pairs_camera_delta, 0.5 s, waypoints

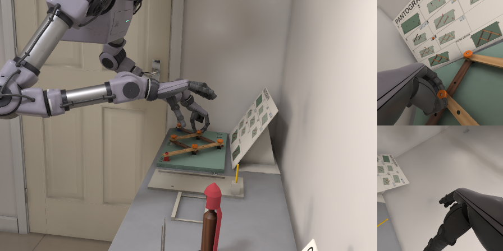R 23 -47 1250, 66 71 23, 68 -70 20, 96, tips 15 -12 123, 26 105 124, 5 106 125, -16 106 122, -40 102 103. L 47 21 1952, -7 95 32, -96 1 -26, 18, tips 16 -31 124, 22 -64 125, 5 -64 125, -12 -42 57, -28 -39 51. Base. Camera 690, 6 -95 -31

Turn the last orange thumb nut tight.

R: position x=+0 y=+0 z=+0 rotation rx=-0.1 ry=+0.1 rz=+0.0 index index_x=+0 index_y=+0 index_z=+0 middle middle_x=+0 middle_y=+0 middle_z=+0 ring ring_x=+0 ring_y=+0 ring_z=+0 | L: position x=-1 y=-1 z=+3 rotation rx=-3.5 ry=+41.6 rz=+13.5 grip=-15 thumb thumb_x=+0 thumb_y=-16 thumb_z=-5 index index_x=-1 index_y=+8 index_z=-2 middle middle_x=+0 middle_y=+8 middle_z=-3 ring ring_x=+0 ring_y=-1 ring_z=-1 little little_x=+0 little_y=-1 little_z=+0 | base forward=+0 left=+0 turn_left=+0.0
